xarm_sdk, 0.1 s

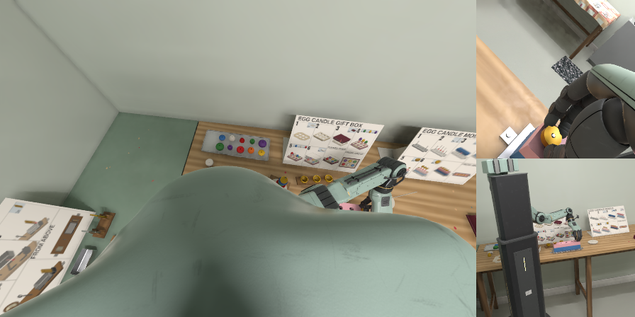R 58 -628 900, 0 0 -100, -99 13 0, 17, tips 14 38 148, 31 75 149, 7 73 150, -14 52 68. Base. Camera 91 -14 1684, 43 -10 -90, -23 -97 0
arm.set_servo_cartesian([58.2, -628.3, 900.4, -179.9, -0.1, -97.6])
arm.set_gripper_position(124)
arm.move_thumb(13.7, 37.9, 147.6)
arm.move_index(30.5, 75.1, 148.5)
arm.move_middle(7.4, 72.6, 149.6)
arm.move_ring(-14.2, 52.0, 67.7)
base.move(0.0, 0.0, 0.0)

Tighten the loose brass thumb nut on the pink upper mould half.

arm.set_servo_cartesian([57.5, -628.8, 901.2, -179.8, 0.4, -108.0])
arm.set_gripper_position(16)
arm.move_thumb(24.9, 55.7, 142.6)
arm.move_index(29.9, 71.1, 146.8)
arm.move_middle(7.1, 61.7, 145.0)
arm.move_ring(-14.3, 52.1, 67.7)
base.move(-0.1, 0.0, 0.0)
